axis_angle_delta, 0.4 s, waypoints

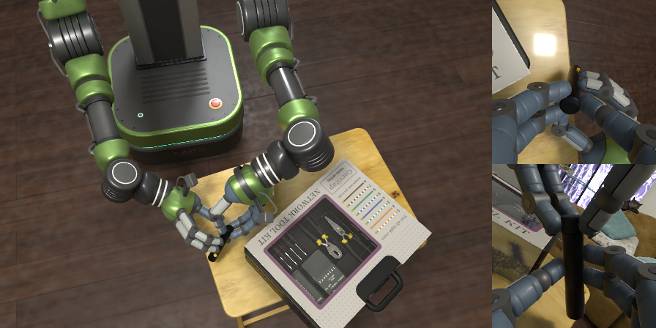R 796 60 705, 81 59 1, 46 -65 61, 12, tips 0 -15 145, 12 15 146, -12 13 146. L 788 83 745, 30 -41 -86, -3 -91 42, 8, tips 0 12 145, 12 -11 146, -12 -14 146. Camera 1073 53 1573, -45 10 -89, 19 98 1

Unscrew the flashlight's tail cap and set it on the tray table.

right position: 0.0 -0.1 0.0; rotation: 0.89 0.00 -0.45 0.1; gripper: 0.0; thumb: 0.0 2.6 -1.4; index: 0.0 -2.3 -1.1; middle: 0.0 -2.5 -1.3
left position: 0.1 0.0 0.1; rotation: -0.34 0.40 0.85 39.1; gripper: 0.0; thumb: 0.0 -1.4 -0.6; index: 0.0 0.9 -0.4; middle: 0.0 1.1 -0.4
